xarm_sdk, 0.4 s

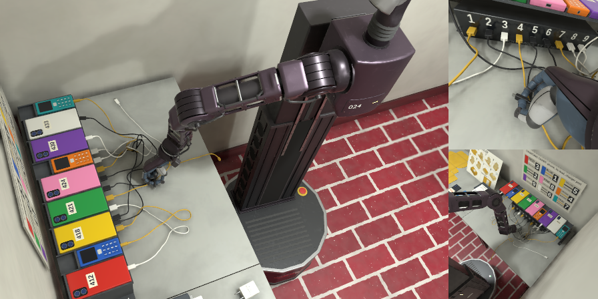R -5 -540 10, 45 3 -89, -32 -93 -19, 0, tips 15 33 90, 15 48 92, 6 37 54, -8 34 49, -18 33 44. Base. Camera 716 -735 1450, -46 27 -84, 32 94 12
arm.set_servo_cartesian([-4.8, -539.5, 10.4, -167.7, -23.9, -24.3])
arm.set_gripper_position(0)
arm.move_thumb(14.8, 33.0, 89.9)
arm.move_index(15.3, 48.1, 91.6)
arm.move_middle(5.7, 36.6, 53.6)
arm.move_ring(-8.0, 33.9, 49.3)
arm.move_little(-17.6, 33.1, 44.2)
base.move(0.0, 0.0, 0.0)

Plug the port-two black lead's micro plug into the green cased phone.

arm.set_servo_cartesian([-0.7, -543.9, 31.9, -152.5, -23.3, -38.7])
arm.set_gripper_position(3)
arm.move_thumb(17.7, 49.3, 78.8)
arm.move_index(19.3, 31.8, 80.4)
arm.move_middle(5.7, 37.4, 52.9)
arm.move_ring(-8.0, 34.9, 47.7)
arm.move_little(-17.5, 33.9, 43.2)
base.move(0.1, -0.1, 0.0)
